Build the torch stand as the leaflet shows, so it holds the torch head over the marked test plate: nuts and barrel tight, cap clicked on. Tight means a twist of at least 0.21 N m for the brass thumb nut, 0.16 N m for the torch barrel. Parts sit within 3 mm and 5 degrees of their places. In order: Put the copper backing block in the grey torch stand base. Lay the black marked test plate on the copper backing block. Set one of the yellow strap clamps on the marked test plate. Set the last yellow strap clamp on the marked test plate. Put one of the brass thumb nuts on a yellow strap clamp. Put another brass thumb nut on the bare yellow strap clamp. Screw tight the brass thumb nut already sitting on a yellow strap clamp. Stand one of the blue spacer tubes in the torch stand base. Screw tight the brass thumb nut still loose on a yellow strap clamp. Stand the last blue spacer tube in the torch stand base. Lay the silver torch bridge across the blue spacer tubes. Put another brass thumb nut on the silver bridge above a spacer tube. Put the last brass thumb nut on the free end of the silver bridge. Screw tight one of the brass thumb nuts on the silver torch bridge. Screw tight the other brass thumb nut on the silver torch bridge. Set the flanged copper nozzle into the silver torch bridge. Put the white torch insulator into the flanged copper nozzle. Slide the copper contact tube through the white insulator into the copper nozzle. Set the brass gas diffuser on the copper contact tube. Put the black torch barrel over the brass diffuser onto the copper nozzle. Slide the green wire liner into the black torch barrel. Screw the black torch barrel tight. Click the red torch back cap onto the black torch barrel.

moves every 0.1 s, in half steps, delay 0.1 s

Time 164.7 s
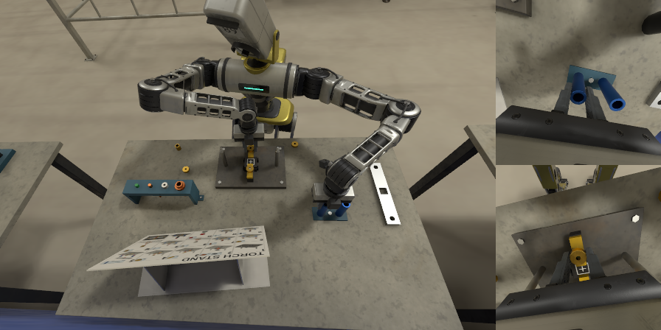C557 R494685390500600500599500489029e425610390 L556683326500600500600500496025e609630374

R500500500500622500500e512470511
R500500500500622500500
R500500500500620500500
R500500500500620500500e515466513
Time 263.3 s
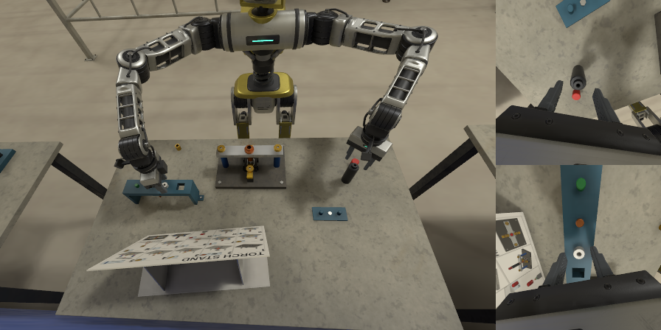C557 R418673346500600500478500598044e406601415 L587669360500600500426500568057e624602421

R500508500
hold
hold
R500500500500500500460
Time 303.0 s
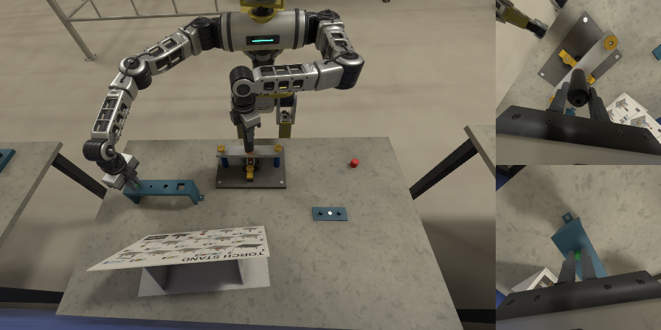C557 R391675347500600500530500595011e404608417 L494648378500600500540500408036e564600392

hold
hold
L500500500500454500510
L500500500500406500508
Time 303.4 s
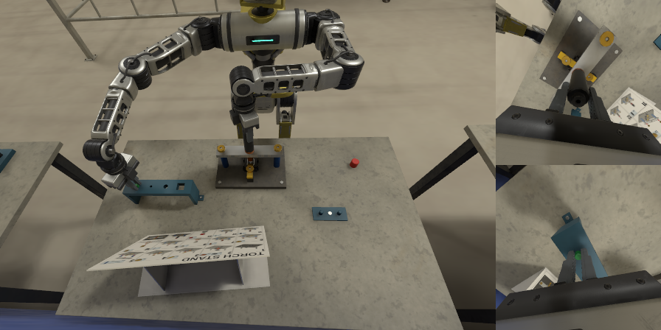C557 R391675347500600500530500595011e404608417 L494648378500600500538500408036e564600392

L500500500500386500500
L500500500500386500500
L500500500499384501500
L500500500499384501500
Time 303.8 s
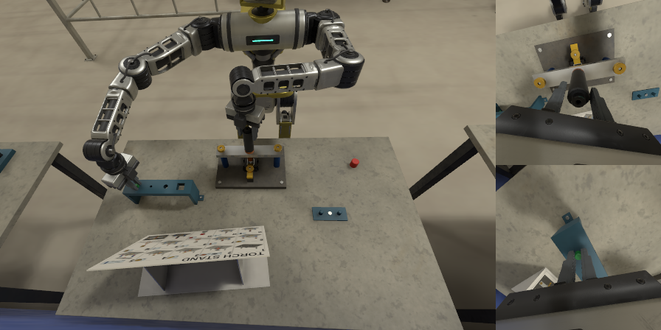C557 R391675347500600500530500595011e404608417 L494648378501600500594500466044e564599393

L500500500500386500500
L500500500500386500500
L500500500500386500500e499488501
L500500500500384500500
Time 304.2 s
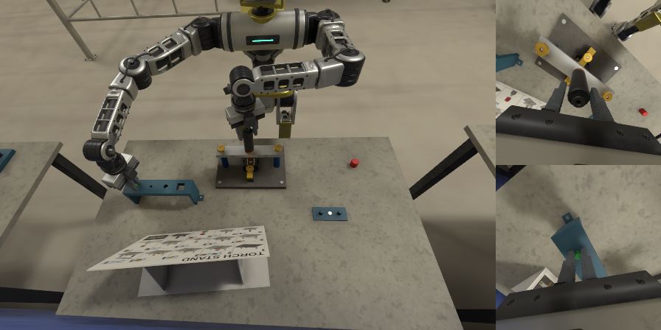C557 R391675347500600500530500595011e404608417 L494648378500600500588500548044e564598393

L500500500500384500500
L500500500500386500500
L500500500499386501500
L500500500499386501500
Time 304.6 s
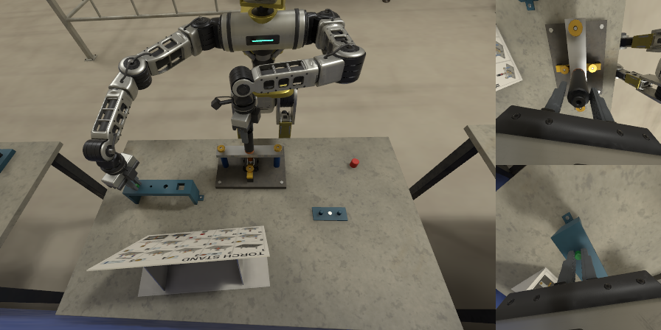C557 R391675347500600500530500595011e404608417 L494649378501600500522500598044e564596393

L500500500500386500500
L500500500500384500500e497482503
L500500500500384500500
L499498501500386500500
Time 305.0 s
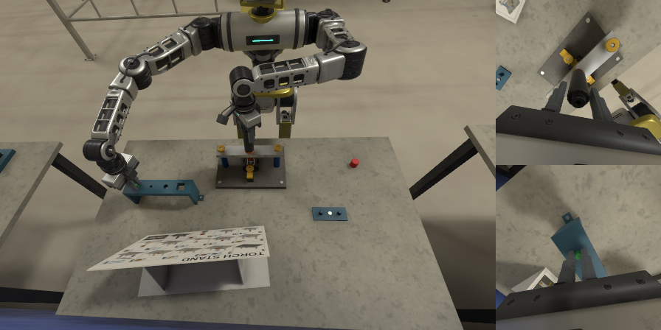C557 R391675347500600500530500595011e404608417 L494649378500600500441500581044e564593393

L500500500500386500500
L500500500500386500500
L500500500500384500500
L500500500500384500500
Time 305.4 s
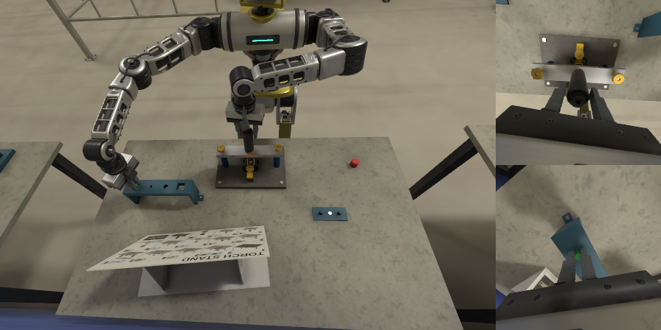C557 R391675347500600500530500595011e404608417 L494649378500600500400500510044e564590394

L500500500500386500500
L500500500500402500460
L500498500500478500460
L500500500500562500466
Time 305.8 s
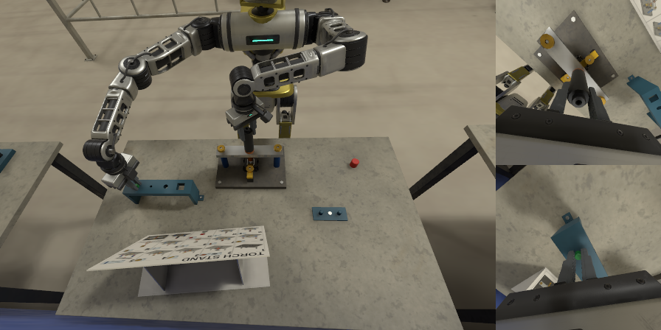C557 R391675347500600500530500595011e404608417 L494648378500600500419500441034e563588395

L500500500500604500500
L500500500500612500500
L500500500500612500500
L500500500500612500500
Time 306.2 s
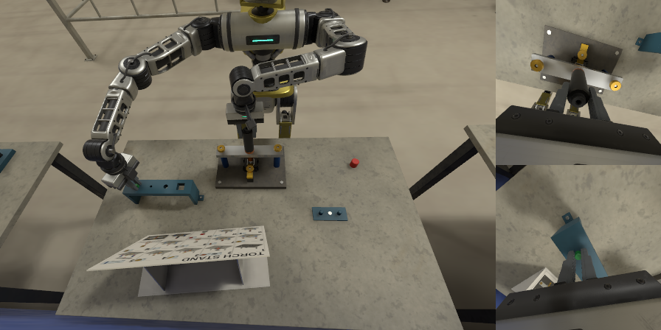C557 R391675347500600500530500595011e404608417 L494648378500600500400500500035e564590394

L500500500500612500500
L500500500500612500500
L500500500500614500500
L500500500500614500500
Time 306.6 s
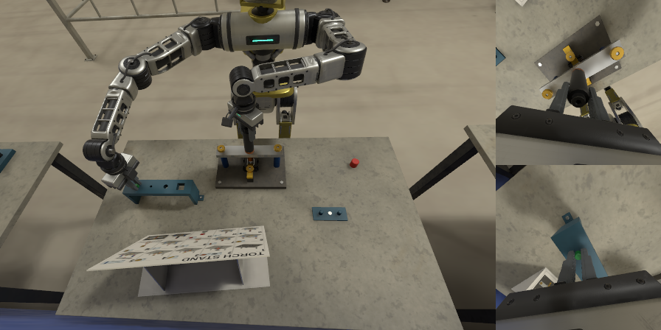C557 R391675347500600500530500595011e404608417 L494649378501600500432500574035e564593393

L499500499500612500500
L499500499500612500500
L499500499499612501500
L500500500500612503500
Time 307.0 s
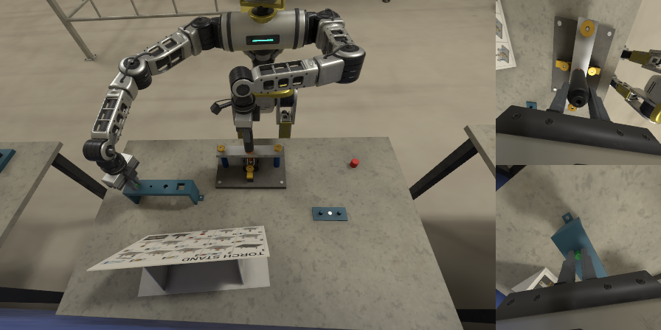C557 R391675347500600500530500595011e404608417 L494649378501600500519500598035e564596393

L500500500501612501500
L499500499500612500500e500502500
L497500500500612500500
L500500500500614500500
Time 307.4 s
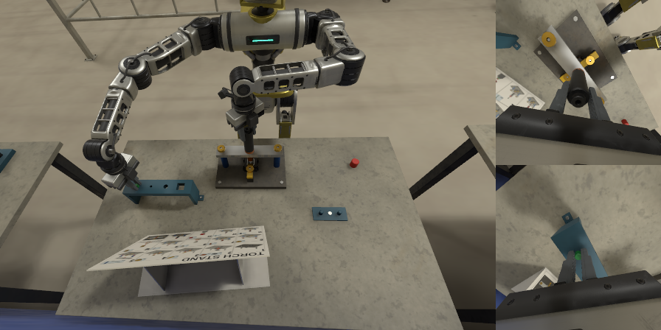C557 R391675347500600500530500595011e404608417 L494649378501600500585499553035e564597393

L500500500500614500500
L500500500500608500500
L499500501500570500500
hold
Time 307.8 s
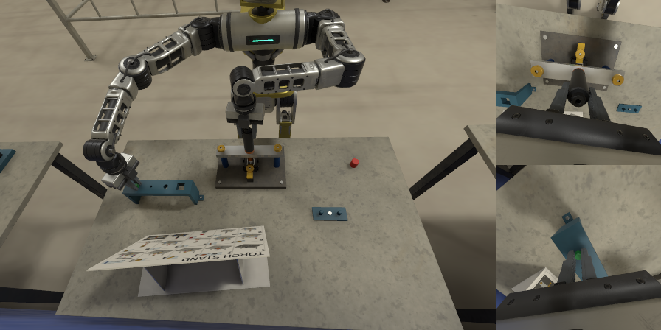C557 R391675347500600500530500595011e404608417 L494649378500600500599500485035e564599393

hold
hold
hold
L500500500500526500500
L500500500500548500500
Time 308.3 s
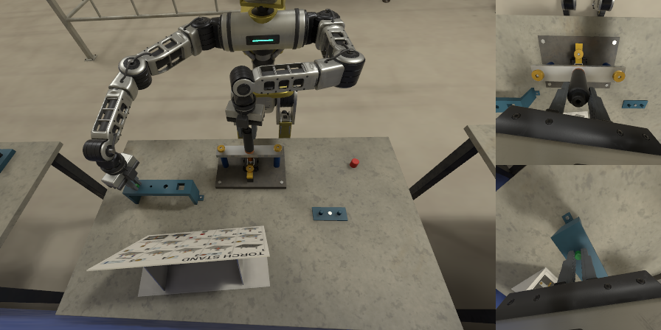C557 R391675347500600500530500595011e404608417 L494649378500600500596500473035e564599393

L500500500500556500500
L500500500500556500500
L500500500501554499500
L500502500501554499500
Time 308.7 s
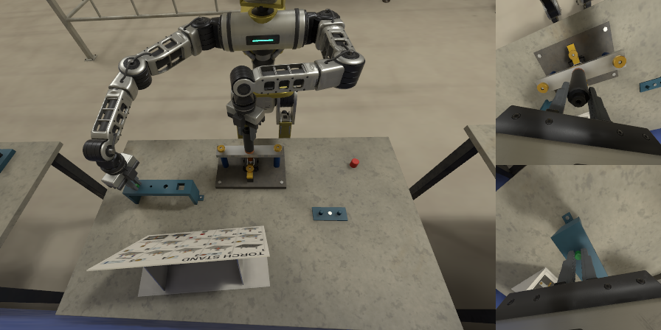C557 R391675347500600500530500595011e404608417 L494649378500600500579500438035e564599393

L500502500500554500500
L500502500500554500500
L500502500500536500500
hold
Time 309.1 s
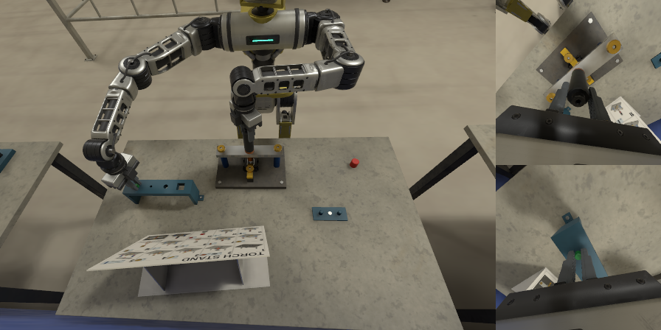C557 R391675347500600500530500595011e404608417 L494649378500600500552500415035e564600392

hold
hold
hold
L500502500500502500510
L500502500500502500508
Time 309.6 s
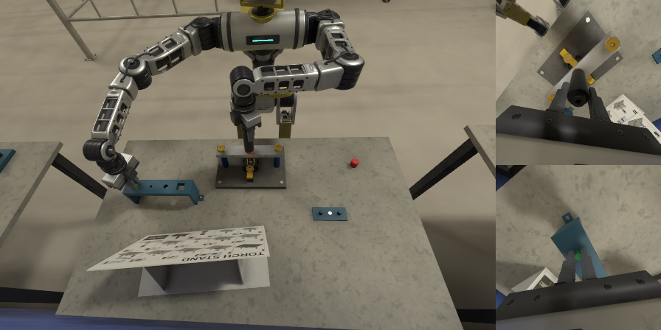C557 R391675347500600500530500595011e404608417 L494649378500600500550500413035e564600392

L500500500
hold
R500490500 L500490500500496500500
R500470500 L500474500500490500500
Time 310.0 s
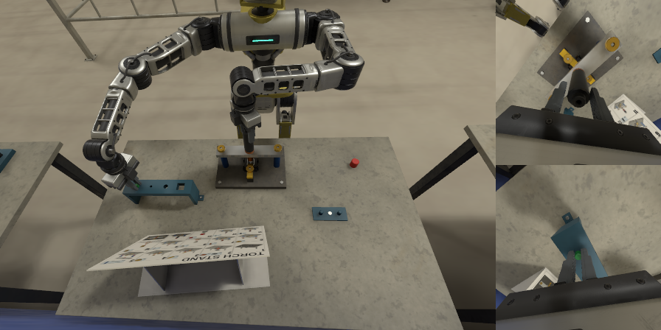C557 R391675347500600500530500595011e404608417 L494649378500600500550500413043e564600392

R500438500 L506448500500480500500
R500404500 L513422501500466500500
R500380500 L535424499500456500507
R501370501 L567452500500452500500
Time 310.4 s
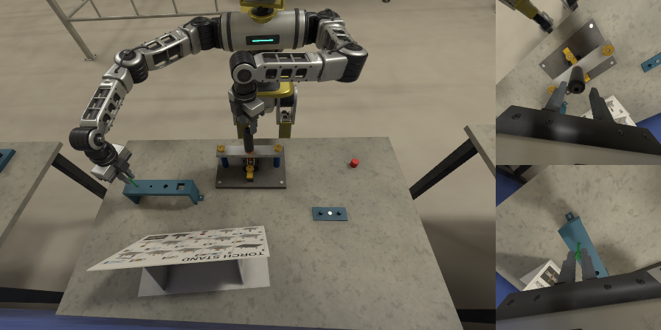C557 R391659347500600500530500595011e403602418 L495636378500600500565500424046e564595393

R513374503501496501500 L596490500500454500500
R532380509501488501500 L612520500500458500500
R559404518500478500500 L618538500501460499500e612518524
R591438530500464500500e483464528 L616544501501462499500
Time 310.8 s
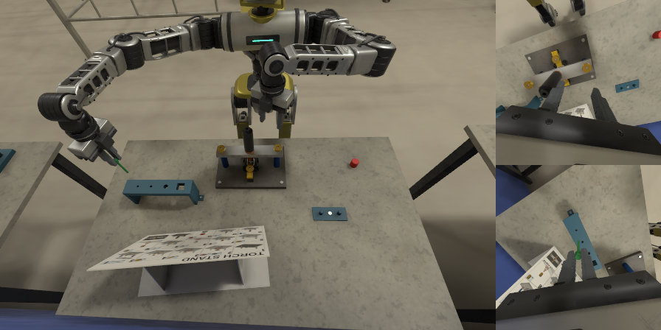C557 R394635347500600500526500596011e405591418 L513634378500600499584500447050e582593395

R613466538501456499500e482472529 L615546500500464500500
R623482539501452499500 L613550499500464500500
R626490539501450499500 L610556499501464499500
R627492540501450499500 L609558500501466499500
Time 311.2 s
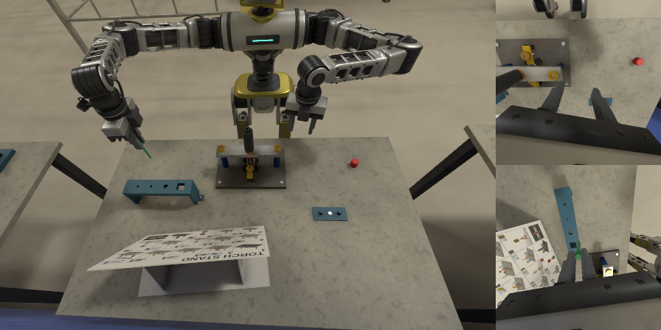C557 R420625355499600499492500600011e402585424 L541646378500600500597500475050e605599404

R627490540501450499500 L608560499500466500500
R627490540501450499500 L606564501500466500500
R627492537501450499500 L603568501500466500500
R627492537501452499500e541482472 L602570499500468500500
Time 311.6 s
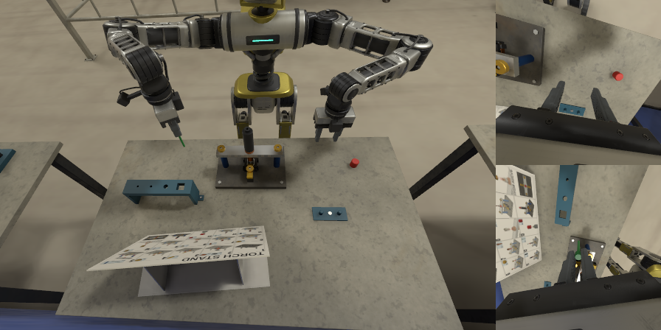C557 R447623364499600500456500590011e405582422 L564659377500600500600500501050e621606417

R627490540501452499500e549476471 L602572499501468499500
R627490540500450500500 L602572499501468499500
R623490539500450500500 L596574500499468499500
R620490537501452499500 L589576499499470499500
